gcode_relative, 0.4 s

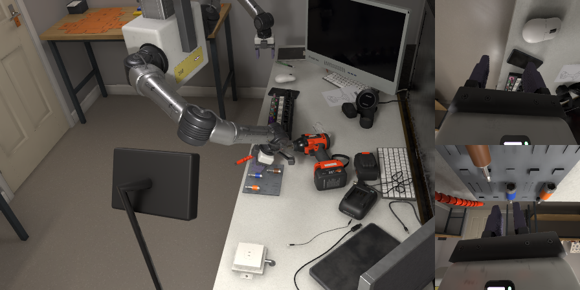R 458 -176 65, -43 -8 -90, 40 -91 -11, 22. L 199 489 170, 0 0 -100, 95 32 0, 64. Base. Camera 993 -1182 1091, -45 64 -62, 86 49 -12

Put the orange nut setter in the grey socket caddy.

T1 G91 G1 X19.6 Y-52.8 Z-2.2 A-9.1 B10.0 C-6.6 S22.4
